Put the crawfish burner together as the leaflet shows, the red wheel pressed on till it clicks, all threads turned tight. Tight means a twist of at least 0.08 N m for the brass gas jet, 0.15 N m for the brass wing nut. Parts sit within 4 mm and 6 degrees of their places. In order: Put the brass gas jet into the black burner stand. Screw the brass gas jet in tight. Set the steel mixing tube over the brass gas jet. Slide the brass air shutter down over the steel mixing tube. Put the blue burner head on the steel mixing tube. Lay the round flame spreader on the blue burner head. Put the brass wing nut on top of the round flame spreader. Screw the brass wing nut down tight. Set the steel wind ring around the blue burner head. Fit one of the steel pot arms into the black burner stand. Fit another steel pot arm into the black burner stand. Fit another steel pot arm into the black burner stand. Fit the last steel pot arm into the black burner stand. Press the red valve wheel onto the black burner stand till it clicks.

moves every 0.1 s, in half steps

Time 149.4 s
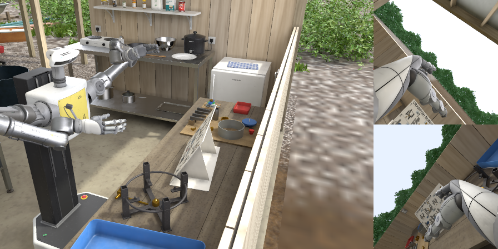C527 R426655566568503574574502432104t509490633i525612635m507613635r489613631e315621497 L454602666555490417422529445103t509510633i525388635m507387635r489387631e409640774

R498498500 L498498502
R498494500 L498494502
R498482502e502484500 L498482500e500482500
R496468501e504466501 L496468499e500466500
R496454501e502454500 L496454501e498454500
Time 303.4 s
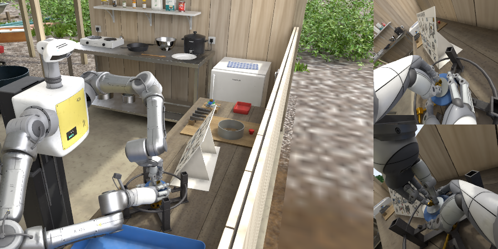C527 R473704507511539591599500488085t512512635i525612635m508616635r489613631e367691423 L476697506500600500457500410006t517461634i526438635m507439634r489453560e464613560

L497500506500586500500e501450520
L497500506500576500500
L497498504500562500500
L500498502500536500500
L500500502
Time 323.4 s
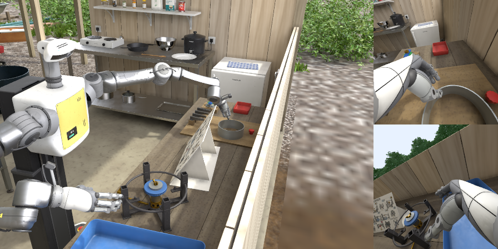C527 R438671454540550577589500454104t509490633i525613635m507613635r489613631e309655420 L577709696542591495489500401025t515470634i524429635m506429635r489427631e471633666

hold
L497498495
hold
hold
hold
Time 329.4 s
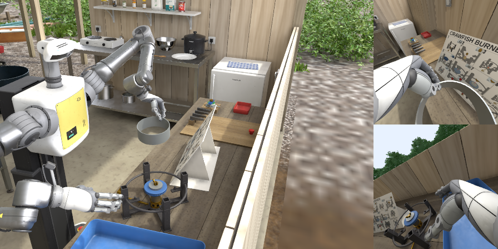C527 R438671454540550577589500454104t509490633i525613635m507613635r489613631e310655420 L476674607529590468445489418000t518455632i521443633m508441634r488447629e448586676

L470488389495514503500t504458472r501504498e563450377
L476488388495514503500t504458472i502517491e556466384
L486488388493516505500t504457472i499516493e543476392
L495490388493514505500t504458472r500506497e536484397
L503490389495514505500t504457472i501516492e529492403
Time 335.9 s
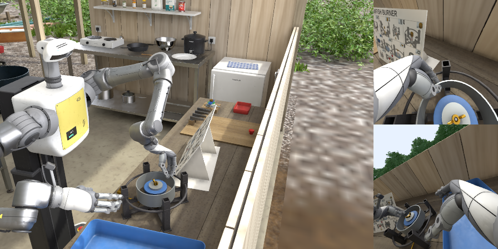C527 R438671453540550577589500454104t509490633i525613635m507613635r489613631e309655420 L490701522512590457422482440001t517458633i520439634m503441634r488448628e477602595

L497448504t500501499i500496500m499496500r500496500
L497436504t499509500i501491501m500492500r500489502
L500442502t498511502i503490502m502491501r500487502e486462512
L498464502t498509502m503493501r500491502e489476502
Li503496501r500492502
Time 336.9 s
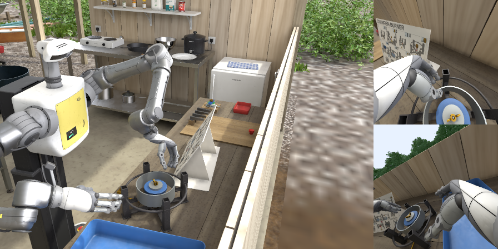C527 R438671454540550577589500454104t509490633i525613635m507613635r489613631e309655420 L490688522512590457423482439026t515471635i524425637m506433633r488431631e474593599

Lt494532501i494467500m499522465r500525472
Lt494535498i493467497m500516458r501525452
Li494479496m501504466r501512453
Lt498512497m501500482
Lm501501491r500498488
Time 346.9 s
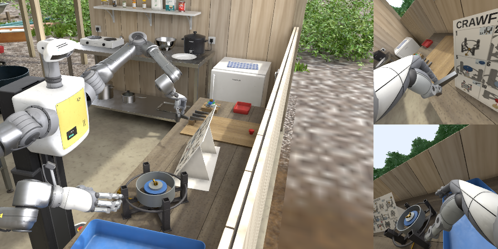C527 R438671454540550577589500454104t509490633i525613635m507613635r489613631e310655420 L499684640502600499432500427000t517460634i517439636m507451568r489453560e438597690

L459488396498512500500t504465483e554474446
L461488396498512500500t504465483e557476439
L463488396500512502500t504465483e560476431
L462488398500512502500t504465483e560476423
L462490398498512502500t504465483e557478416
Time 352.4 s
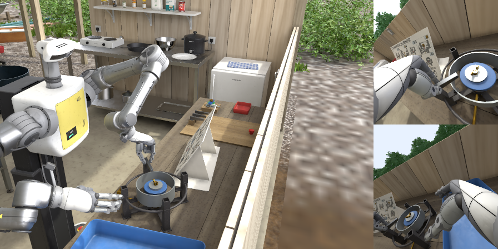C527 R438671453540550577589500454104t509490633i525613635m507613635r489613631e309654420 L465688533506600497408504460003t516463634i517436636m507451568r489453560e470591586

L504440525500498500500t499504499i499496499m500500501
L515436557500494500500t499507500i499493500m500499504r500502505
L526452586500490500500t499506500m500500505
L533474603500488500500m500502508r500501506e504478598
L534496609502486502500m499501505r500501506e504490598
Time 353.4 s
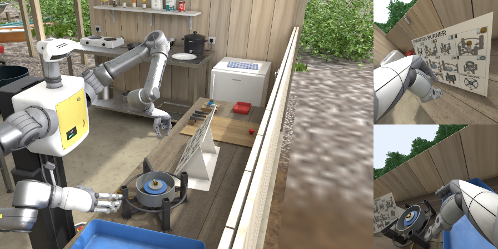C527 R438671454540550577589500454104t509490633i525613635m507613635r489613631e309655420 L482681580505600498418503443011t515469634i516430636m507452578r489457571e470584634

L534516609502486500500m500500502e475510597
L534514609502488500500e469514598
L534514609502488500500e465518598
L534514609500486500500e460520593
L534516609500486500500e457522586
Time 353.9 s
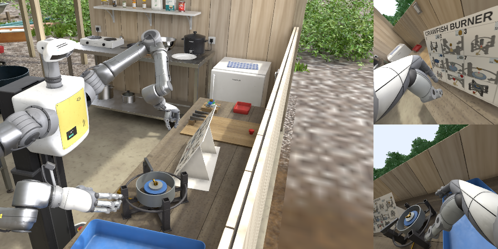C527 R438671454540550577589500454104t509490633i525613635m507613635r489613631e309655420 L491685606504600499424502435011t515469634i516430636m507453580r489457571e461588662

L532516609502488500500e454522579
L532514609502488500500e451522573
L534514609500486500500
L535514607500486500500
L534516609502486500500
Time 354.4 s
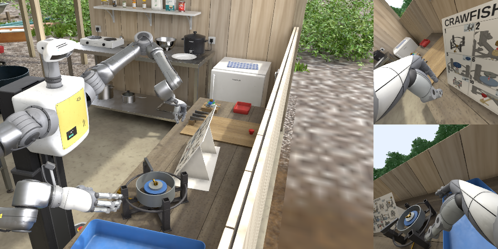C527 R438671454540550577589500454104t509490633i525613635m507613635r489613631e309655420 L501690637503600499433501425011t515469634i516430636m507453580r489457571e447595682

L534516609502488500500
L535514607500488500500e461516536
L535514607500488498500e466514531
L535514607500486498500e473522528
L532514609502486500500e477528527
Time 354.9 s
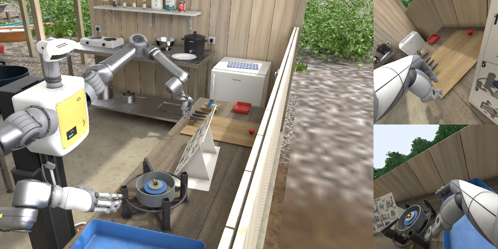C527 R438671454540550577589500454104t509490633i525613635m507613635r489613631e309655420 L511694666502600500443501418011t515469634i516430636m507453580r489457571e437600693

L534514609502488500500e485522518
L535514607500488498500
L535514605500486498500
L535514605500486500500
L535514605500488500500
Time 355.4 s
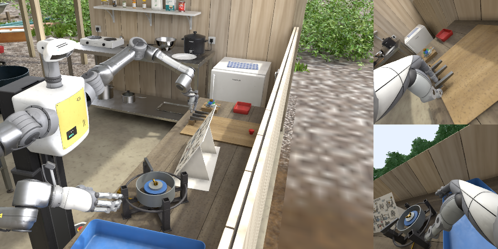C527 R438671454540550577589500454104t509490633i525613635m507613635r489613631e309655420 L521698695500600500453500412011t515469634i516430636m507453580r489457571e435605696

L535516605500488498500
L533516603502488498500
L532518599502488498500e537522484
L531524591500488498500
L528526574500490498500
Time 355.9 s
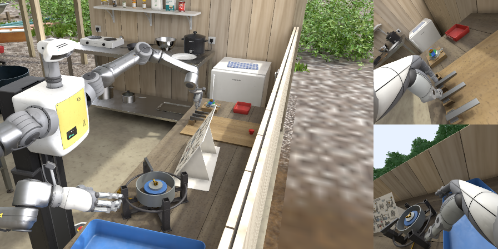C527 R438671454540550577589500454104t509490633i525613635m507613635r489613631e309655420 L530704721500600500463500407011t515469634i516430636m507452580r489457571e442612693

L519530554
L511526530500496498500
L506518511
L502508500
hold
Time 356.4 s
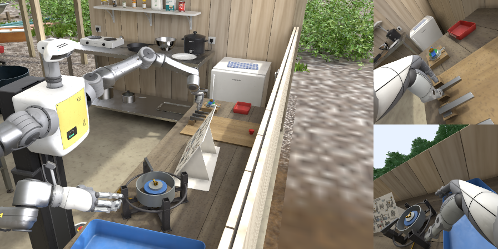C527 R438671454540550577589500454104t509490633i525613635m507613635r489613631e309655420 L532710727500600500465500406011t515469634i516430636m507452580r489457571e447618692

hold
hold
hold
hold
L498498498
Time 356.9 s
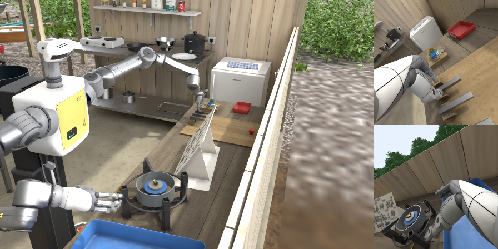C527 R438671454540550577589500454104t509490633i525613635m507613635r489613631e309655420 L533710727500600500465500406011t515469634i516430636m507452580r489457571e447618692

L497498495
L497498495
hold
hold
L498512498t500498501i500503500
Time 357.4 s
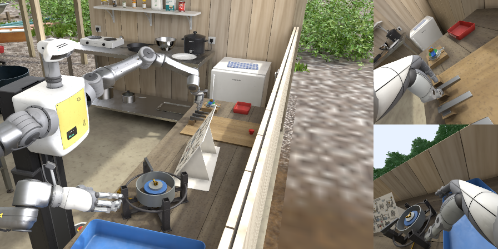C527 R438671454540550577589500454104t509490633i525613635m507613635r489613631e309655420 L532710727500600500465500406011t515469634i516430636m507453580r489457571e447617692

L498526498500502500500t500498500i501505499
L498530500t501488497i502515496m500500498r500500498
L498524502t500498500i500500499m500500501r500499500
L498514500500500500500i499497501r500500501
L496508497t499503501i499494501r500500501
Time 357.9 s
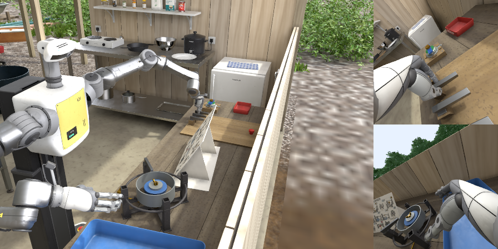C527 R438671454540550577589500454104t509490633i525613635m507613635r489613631e309655420 L532716727500600500464500407006t516465634i517434635m507452580r489456571e449621691

L498502498
L498500500i500499500
hold
hold
L498498500t500499500i500501500
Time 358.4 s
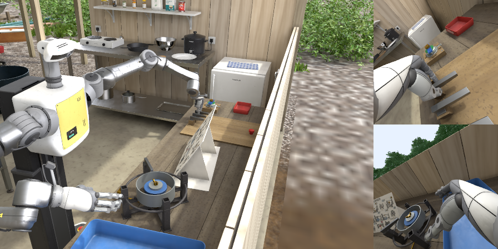C527 R438671454540550577589500454104t509490633i525613635m507613635r489613631e309655420 L532717727500600500464500407007t516466634i517433635m507452581r489456571e449621691

L498500500t501496500i501504500
hold
Lt500496500i500504500
Lt501496500i500504500
Lt500501500i500501500
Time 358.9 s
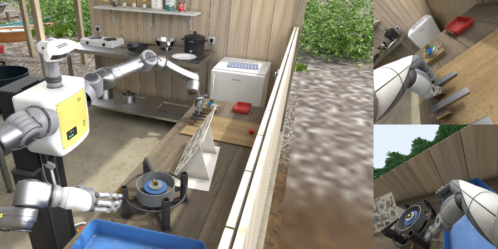C527 R438671454540550577589500454104t509490633i525613635m507613635r489613631e309655420 L533717727500600500464500407002t516462634i517436636m507452581r489456571e449622690

Lt501488496i502512496m500501498r500500499
Lt502475490i504524489m500500496r500500497
Lt504466484i506532483
L498492498t504467484m500500496r500500497
L500476498t504467484i502531483m500500497r500500497
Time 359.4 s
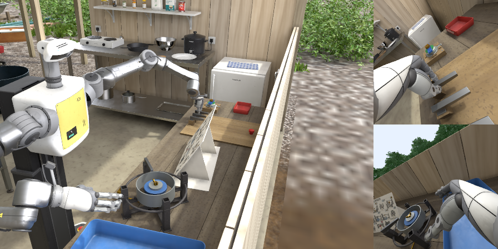C527 R438671454540550577589500454104t509490633i525613635m507613635r489613631e309655420 L532717727500600500464500407000t517460634i519439635m507453576r489456568e449621691

L498454498t504468485m500500497r500500497
L496438497t504467485m500500497r500500497
L495428495500502500500t504467484i506531484m500500497r500499497
L489418480500506500500t504467484m500500497r500499497
L482410460500514500500t504467484m500500497r500499497e457450517
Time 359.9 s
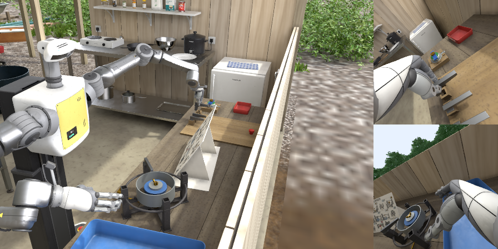C527 R438671454540550577589500454104t509490633i525613635m507613635r489613631e309655420 L531699724500600500461500408000t517460634i518439635m507452571r489455563e443613693

L473426433500522500500t504467484m500500497e446454521
L462448410500530500500t504467484m500499497r500499498e441466525
L458468400498536500500t504467484
L459476396498538502500t504467484r500498499
L459480394498538502500t504467484
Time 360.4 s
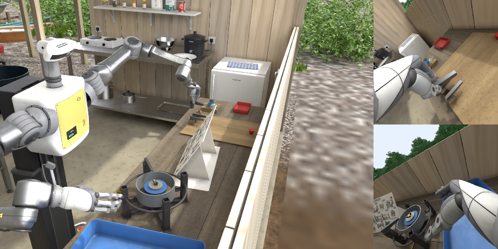C527 R438671454540550577589500454104t509490633i525613635m507613635r489613631e309655420 L522689700501600500436501423000t517460634i518439635m507451568r489454560e427605700

L459480394498538502500t504467484
L457480393498536500500t504467484
L457480393498536500500t504467484
L459480394498538502500t504467484
L459480394498538502500t504467484
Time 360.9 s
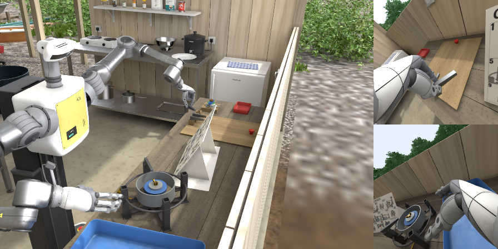C527 R438671454540550577589500454104t509490633i525613635m507613635r489613631e310655420 L511684672501600500414501449000t517460634i518439635m507451568r489453560e418605704

L459482394498538502500t504467484
L461480394498538502500t504467484
L461480394498538502500t504467484
L460480392498538500500t504467484
L460480392498538500500t504467484e520486487
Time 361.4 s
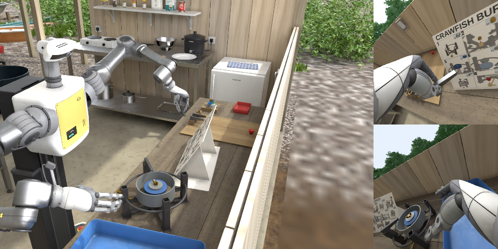C527 R438671454540550577589500454104t509490633i525613635m507613635r489613631e310655420 L501679645501600499402501481000t517460634i518439635m507451568r489453560e419604703

L459482394498538502500t504467484e527482482
L461480394498538502500t504467484e532480481
L461480394498538502500t504467484
L459480394498538502500t504467484
L459480394498536502500t504467484
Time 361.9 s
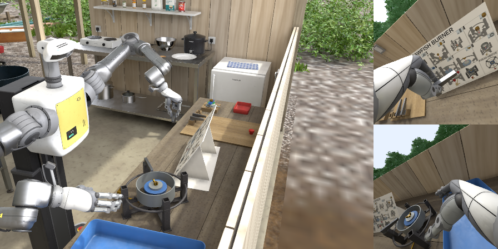C527 R438671454540550577589500454104t509490633i525613635m507613635r489613631e310655420 L491674617500600499401500515000t517460634i518439635m507451568r489453560e427599698

L461480394498536502500t504467484
L463480394498538502500t504467484e557468453
L470480391498538502500t504467484e563466442
L476480390498538502500t504467484e564468436
L482482389496536501500t504468484e565472430
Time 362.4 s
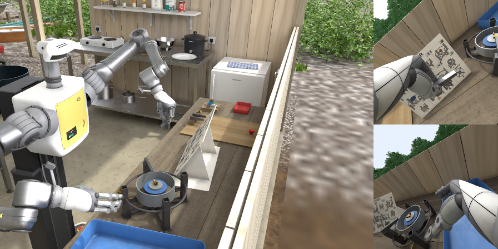C527 R438671454540550577589500454104t509490633i525613635m507613635r489613631e310655420 L483670588499600499412499547000t517460634i518439635m507451568r489453560e443591684

L488482389496536501500t504468484e566474424
L497482388498536500500t504468484
L507482390498534500500t503468485
L515482389496532501500t503468485
L522482392496532501500t503468485e555502416
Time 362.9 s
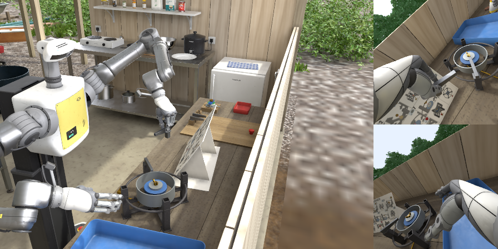C527 R438671454540550577589500454104t509490633i525613635m507613635r489613631e309655420 L484665559497600499430499572000t517460634i518439635m507451568r489453560e459586662

L532484394498530500500t503468484
L540484397498528500500t503468484
L546488398496526501500t503468484
L549492403496524501500t503468485
L550508409496524499500t503468485
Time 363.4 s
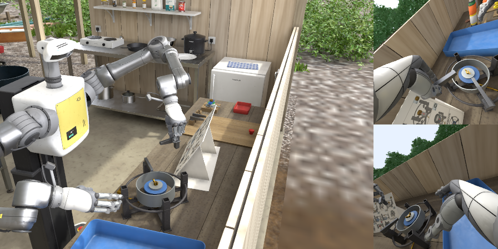C527 R438671454540550577589500454104t509490633i525613635m507613635r489613631e309655420 L495663532496600500450498587000t517460634i518439635m507451568r489453560e472592640

L545524416496522499500t503468485e541556424
L536546433496516499500t503468485
L526560452496512499500t503468485
L515562474t503468485
L508552489498502500500t503468485
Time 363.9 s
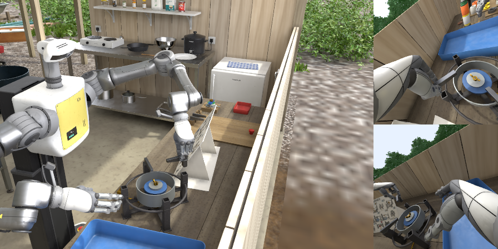C527 R438671453540550577589500454104t509490633i525613635m507613635r489613631e309655420 L502676518496600499461499592000t517460634i518439635m507451568r489453560e480606626

L502534498t503468485
L498518500t503468485
Lt503468485
L498500502t503468485
Lt503468485
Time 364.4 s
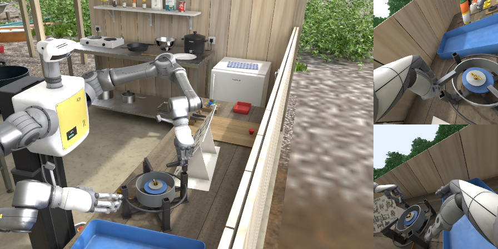C527 R438671454540550577589500454104t509490633i525613635m507613635r489613631e309655420 L502680517496600499461500592000t517460634i518439635m507451568r489453560e481609624

Lt503468485
Lt503468485i506532483
Lt503468485
L497496504t503468485
L497496506t503468485
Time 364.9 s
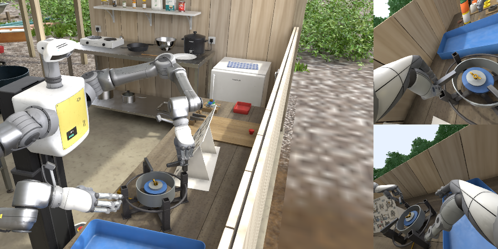C527 R438671454540550577589500454104t509490633i525613635m507613635r489613631e309655420 L502680517496600499461500592000t517460634i518439635m507451568r489453560e481609625

Lt503468485
Lt503468485
Lt503468485
Lt503468485
L492500501498504500500t503468485e509544506
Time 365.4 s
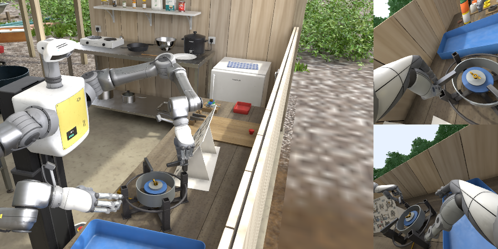C527 R438671454540550577589500454104t509490633i525613635m507613635r489613631e309655420 L502680517496600499461500592000t517460634i518439635m507451568r489453560e481609625

L492502501496506499500t503468485e517600521
L503502509496504499500t503468485e514614523
L506500511t503468485e508584514
Lt503468485e502542502
Lt503468485
